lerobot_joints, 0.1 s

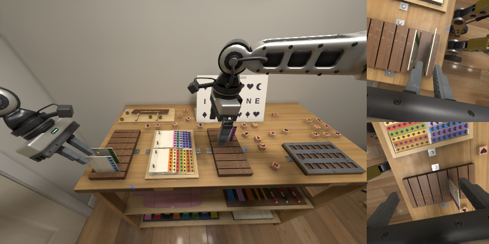R joints 111 36 -104 107 -74 84 -21, 413 -122 158, 0 0 -100, 100 -1 0, 110. L joints 101 84 -101 118 111 -76 -59, 350 286 111, -1 -41 -91, -100 1 1, 20. Torso joints 409. Base. Head -2 40. Camera 125 -3 431, 76 -3 -65, -3 -100 0
{"right_j1.pos": 111.4, "right_j2.pos": 36.0, "right_j3.pos": -103.8, "right_j4.pos": 106.9, "right_j5.pos": -73.9, "right_j6.pos": 84.0, "right_j7.pos": -21.3, "right_grip.pos": 100, "left_j1.pos": 100.5, "left_j2.pos": 83.6, "left_j3.pos": -101.4, "left_j4.pos": 117.8, "left_j5.pos": 111.3, "left_j6.pos": -75.9, "left_j7.pos": -59.1, "left_grip.pos": 18, "t1.pos": 408.7, "forward.pos": 0.0, "left.pos": 0.0, "turn_left.pos": 0.0, "pan.pos": -2.0, "tilt.pos": 40.4}

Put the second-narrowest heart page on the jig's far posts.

{"right_j1.pos": 111.4, "right_j2.pos": 36.0, "right_j3.pos": -103.8, "right_j4.pos": 106.9, "right_j5.pos": -73.9, "right_j6.pos": 84.0, "right_j7.pos": -21.3, "right_grip.pos": 100, "left_j1.pos": 99.7, "left_j2.pos": 84.3, "left_j3.pos": -101.8, "left_j4.pos": 118.7, "left_j5.pos": 110.5, "left_j6.pos": -74.9, "left_j7.pos": -59.4, "left_grip.pos": 18, "t1.pos": 408.7, "forward.pos": 0.0, "left.pos": 0.0, "turn_left.pos": 0.0, "pan.pos": -2.0, "tilt.pos": 40.4}
